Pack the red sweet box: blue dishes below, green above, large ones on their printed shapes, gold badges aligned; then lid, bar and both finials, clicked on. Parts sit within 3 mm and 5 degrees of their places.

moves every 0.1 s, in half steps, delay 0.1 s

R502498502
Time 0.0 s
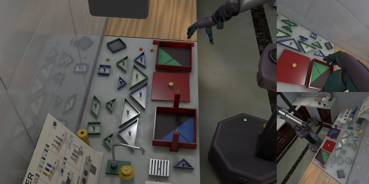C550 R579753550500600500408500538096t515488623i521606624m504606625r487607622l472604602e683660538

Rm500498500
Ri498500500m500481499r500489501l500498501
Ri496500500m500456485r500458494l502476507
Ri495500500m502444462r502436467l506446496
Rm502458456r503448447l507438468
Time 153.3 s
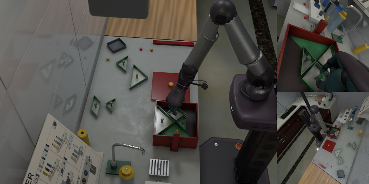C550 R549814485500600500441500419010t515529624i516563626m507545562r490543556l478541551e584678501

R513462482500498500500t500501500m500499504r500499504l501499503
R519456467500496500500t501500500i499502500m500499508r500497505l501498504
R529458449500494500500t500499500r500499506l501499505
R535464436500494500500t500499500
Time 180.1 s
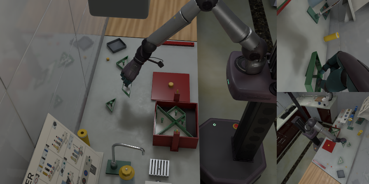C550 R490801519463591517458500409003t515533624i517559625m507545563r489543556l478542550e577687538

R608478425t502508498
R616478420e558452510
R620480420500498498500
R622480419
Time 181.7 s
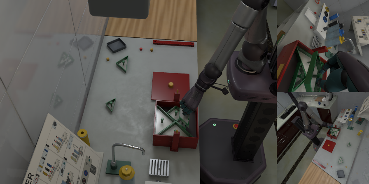C550 R561798467463591516460500409003t516533624i517559625m507545563r489543556l478542550e613666504

R543538474
R521528489
R510516497
hold
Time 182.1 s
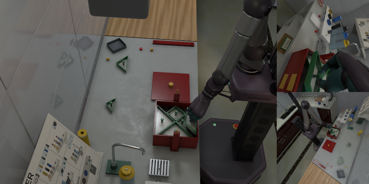C550 R565802465463591516459500409003t516533624i517559625m507545563r489543556l478542550e612669497

hold
hold
hold
R500502502500494500500
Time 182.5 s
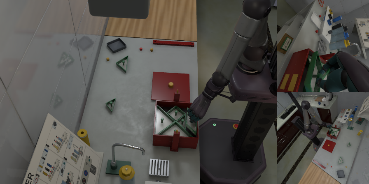C550 R565802465463591516459500409003t516533624i517559625m507545563r489543556l478542550e612669497

R498508502500490500500
R498514502500490500500
R500518502500492500500
R504520501
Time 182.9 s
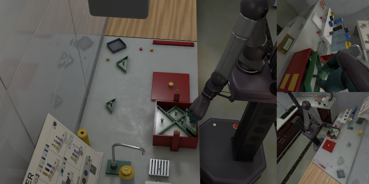C550 R565804465462591515464500407003t516533624i517559625m507545563r489543556l478542550e609670497

R506520499
R508520497
R510520497
R508520499
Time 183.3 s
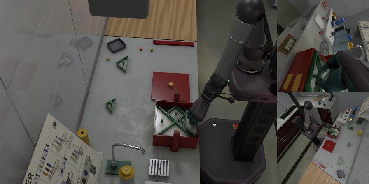C550 R566808464462591514465500406003t516533624i517559625m507545563r489543556l478542550e606673494

R506522499
R502522502
R500522502
R500522502
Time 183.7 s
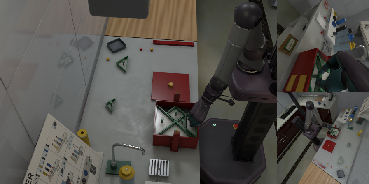C550 R566811464462591515465500406003t516533624i517559625m507545563r489543556l478542550e603675490

R500522502
R502520502
R502516502
R502512502
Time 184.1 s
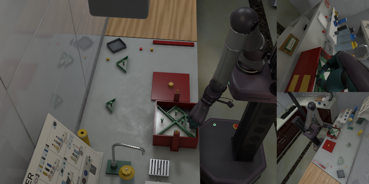C550 R566815464462591515465500406003t516533624i517559625m507545563r489543556l478542550e600678488

hold
R502502502
hold
hold
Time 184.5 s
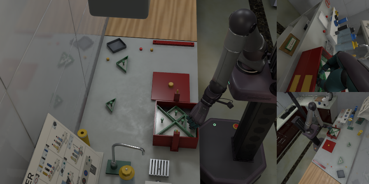C550 R566815464462591514465500406003t516533624i517558625m507545563r489543556l478542550e599679487

Rt500504499i500496499
R502498502t501500500i500500501
Rt500498500i500502500
R500496502t500497500i500503500
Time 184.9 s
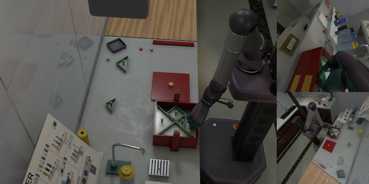C550 R566815464462591514465500406006t516531624i516560626m507545563r489543556l478542550e599679487

R501484504
R499468506t500501500i500499500
R494442513500504500500t500499500i499503500m500498503r500499502l500499504
R487420524500506498500m500499504r500498506l500499503
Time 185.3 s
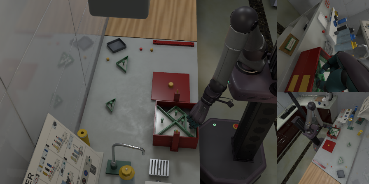C550 R565811465462591515464500407007t516531624i516561626m507545563r490543556l478541551e602676491

R472404543497514496500m500499508r500499504l501498506
R457398563497520494500t500499500m499501505l501499503
R442406583497528492500m499500503r501498504
R431418597497532492500m500500502l500500502
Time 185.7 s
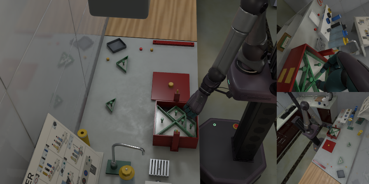C550 R560797472466593516456500410010t515529624i515565626m506544570r490541561l478540556e613665507

R423434608495536491500m500500502
R420448613495538491500m500500502r500500502
R416460617495540491500m500500502l500500502
R417470619495540493500m500500502r499501501l501500502
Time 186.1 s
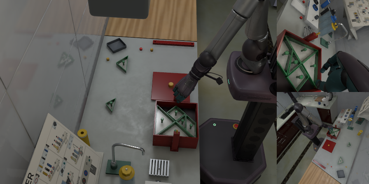C550 R548788489474595519440500420010t515529624i515565626m506544572r490539565l478539558e617662521

R415478622493540493500m500500502
R415484624493540493500r500501501
R413492626491540493500
R413496626491542493500
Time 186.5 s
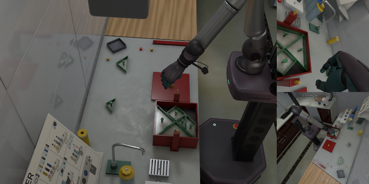C550 R533785510484597520422500437010t515529624i515565626m506543574r490540566l479540560e613664534

R414500628491542493500
R415504626491542495500
R415510626491540495500
R415514624489540496500
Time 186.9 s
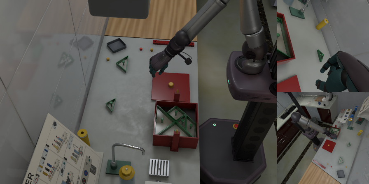C550 R520787529491598518410500456010t515529624i515565626m506543574r490540566l479540560e606669548

R417520623489540496500
R417522623490540497500e453552568
R419526621490540497500
R419530621490540499500
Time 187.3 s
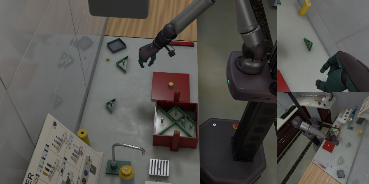C550 R509790545497599514404500473010t515529624i515565626m506543574r490540566l479540560e599677560

R419536621490540499500
R420540619490540499500
R420546617490538499500
R422550615490538499500
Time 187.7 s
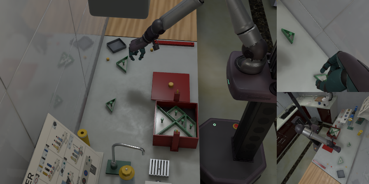C550 R495797566500600507400501497010t515529624i515565626m506543574r490540566l479540560e591687568

R424558612490536501500
R427566610490536501500
R434576599492534503500
R442582585494530503500
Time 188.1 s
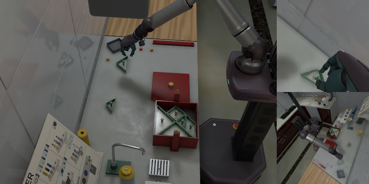C550 R484806581501600502401501514010t515529624i515565626m506543574r490540566l479540560e583701574

R459578563496522503500
R473568538
R488546518
R497524507500502502500
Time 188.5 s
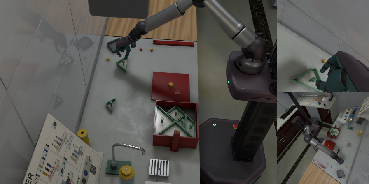C550 R479817589501600500403501523010t515529624i515565626m506543574r490540566l479540560e577712576

R500508502
hold
hold
hold
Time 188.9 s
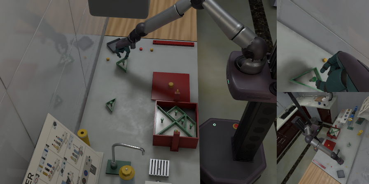C550 R479818589500600500403500523010t515529624i515565626m506543574r490540566l479540560e576713576

hold
R502498498
R501498496
hold
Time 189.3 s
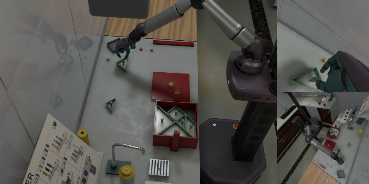C550 R479818589500600500403500523010t515529624i515565626m506543574r490540566l479540560e576713576

hold
hold
hold
R504508501500502500500
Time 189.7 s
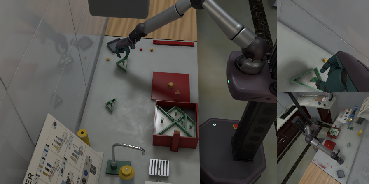C550 R479818589500600500403500523010t515529624i515565626m506543574r490540566l479540560e576713576

R506520501
R506534501
R504544501
R504544501
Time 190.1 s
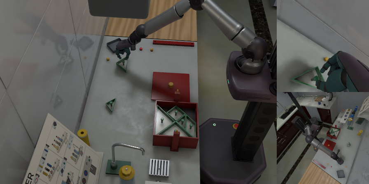C550 R479823589500600500403500524010t515529624i515565626m506543574r490540566l479540560e574715575

R502536500t500505500i501494500
R502524500
Ri500493500
Rt500505500i500497500
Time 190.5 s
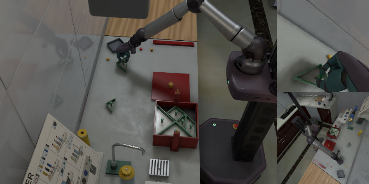C550 R479828589500600500403500524004t515533625i516560626m506544574r490540566l479540560e573718575

Rt500504499i500495498r500500499
Rt500508497i501491496m500500497r500500497l500500498
Rt500508497i501490496
Rt501509497i502490497m500500497r500500497l501500497
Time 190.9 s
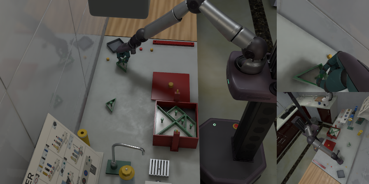C550 R479828589500600500403500524003t515534624i516559625m506544572r490540564l479540558e573718575

Rt500509498m500500497r500500497
Rm500500497r500500497l501500498
Rm500500497r500500497l500500498
R502496500
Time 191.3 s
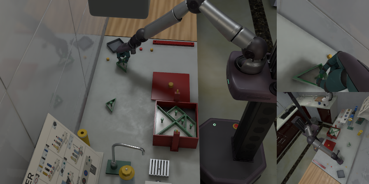C550 R479828589500600500403500524003t515534624i516559626m506544569r490540561l479540556e573718575

R502482500m500500497r500500497l500500498
R502464500
R504434499500502502500t501509497m500500497r500501497l500501498e521462503
R508408499500504500500
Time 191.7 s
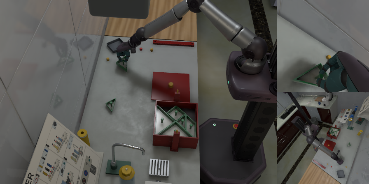C550 R479822589500600500403500524003t515534624i516559626m507544565r491540558l479540553e574715575

R520386499500512500500m500500497l500501498
R532372497500522500500
R548376497500532500500m500501498r499501499l500501499
R562388495500542500500
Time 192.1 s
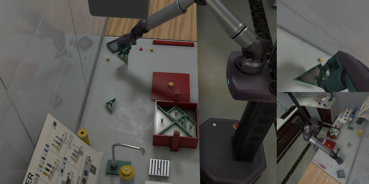C550 R484804589500600500406500535003t515534624i516559626m507545563r490541556l478541551e580700570

R570406498500548500500
R574418497500552500500r500502499
R575430499500552500500
R577436499500552500500
